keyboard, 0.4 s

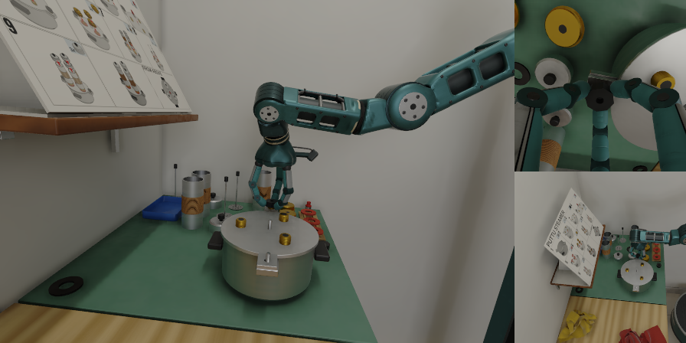R 52 214 617, 0 100 0, -38 0 -92, 26, tips 0 -21 152, 19 11 152, -17 10 152. Base. Camera 341, 2 22 97, 100 -7 0

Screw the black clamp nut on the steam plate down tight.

> q5 z5 thumb 0 -8 2 index 11 6 3 middle -11 6 3
